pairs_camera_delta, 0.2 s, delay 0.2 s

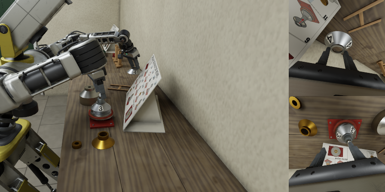R -194 -15 979, 14 85 50, -48 -38 79, 72. L -58 -186 1371, 27 70 66, -69 -34 64, 43. Base. Camera 561, 6 -91 -41

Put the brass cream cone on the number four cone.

R: position x=+15 y=+59 z=-69 rotation rx=-0.2 ry=-0.2 rz=+0.4 | L: position x=-52 y=+10 z=-81 rotation rx=-0.5 ry=-3.1 rz=-1.2 grip=-10 | base forward=+0 left=+0 turn_left=+0.0
